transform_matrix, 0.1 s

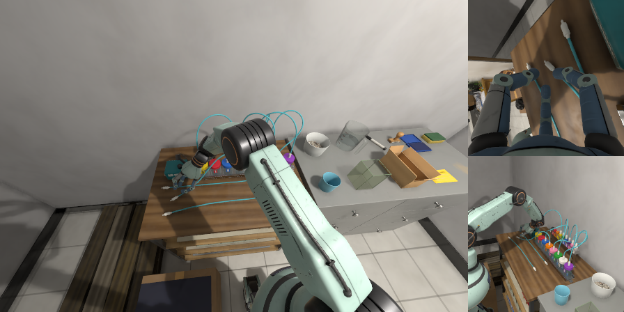R 453 418 868, -34 63 -70, 32 -62 -72, 27, tips 0 -21 147, 19 11 146, -19 11 146. Base. Head -6 50. Camera 47 202 1552, 64 -7 -77, -11 -99 0
matrix: 0.887 0.317 -0.336 0.453 0.462 -0.619 0.635 0.418 -0.007 -0.718 -0.696 0.868; gripper: 0.027; thumb: 0.000 -0.021 0.147; index: 0.019 0.011 0.146; middle: -0.019 0.011 0.146
base: 0.000 0.000 0.000
head: -0.105 0.872

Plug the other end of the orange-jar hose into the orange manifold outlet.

matrix: 0.885 0.321 -0.337 0.452 0.465 -0.614 0.637 0.420 -0.003 -0.721 -0.693 0.866; index: 0.019 0.011 0.147; middle: -0.019 0.011 0.147
